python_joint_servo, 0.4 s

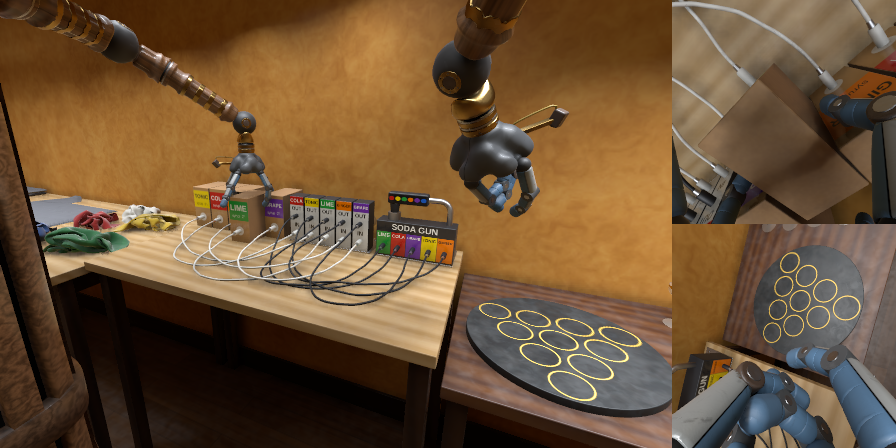R joints 96 107 -129 130 28 -45 -78, 485 -647 279, 48 -34 -81, -66 47 -58, 0, tips 0 22 146, 17 0 179, 0 -24 104, -18 0 179. L joints 26 89 -125 71 101 -57 -47, 788 203 145, 0 0 -100, -2 100 0, 112, tips 0 66 179, 146 0 158, 0 -65 179, -146 0 157. Torso joints 525. Base. Camera -224 -607 429, 87 39 -29, 41 -91 1
right.servo_j([1.684, 1.863, -2.258, 2.261, 0.489, -0.792, -1.367])
right.gripper.move(0.000)
right.move_thumb(0.000, 0.022, 0.146)
right.move_index(0.017, 0.000, 0.179)
right.move_middle(0.000, -0.024, 0.104)
right.move_ring(-0.018, 0.000, 0.179)
left.servo_j([0.461, 1.548, -2.177, 1.242, 1.768, -0.986, -0.820])
left.gripper.move(0.112)
left.move_thumb(0.000, 0.066, 0.179)
left.move_index(0.146, 0.000, 0.158)
left.move_middle(0.000, -0.065, 0.179)
left.move_ring(-0.146, 0.000, 0.157)
torso.move(0.525)
base.move(0.000, 0.000, 0.000)

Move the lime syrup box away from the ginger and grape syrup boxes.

right.move_thumb(0.000, 0.029, 0.135)
right.move_index(0.017, 0.000, 0.178)
right.move_middle(0.000, -0.025, 0.111)
right.move_ring(-0.017, 0.000, 0.178)
left.servo_j([0.462, 1.546, -2.178, 1.241, 1.764, -0.983, -0.818])
left.gripper.move(0.106)
left.move_thumb(0.000, 0.061, 0.178)
left.move_middle(0.000, -0.061, 0.179)
left.move_ring(-0.145, 0.000, 0.157)
